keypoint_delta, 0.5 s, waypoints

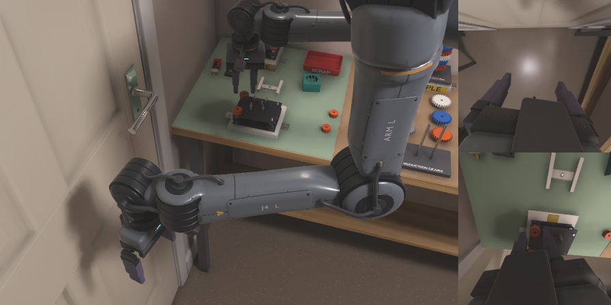R 39 770 971, 0 100 0, 100 0 1, 34. L -146 782 474, 0 100 0, 47 0 88, 94. Base. Camera 852, 0 72 69, 100 0 0

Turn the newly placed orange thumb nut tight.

R501500500533501450464500549
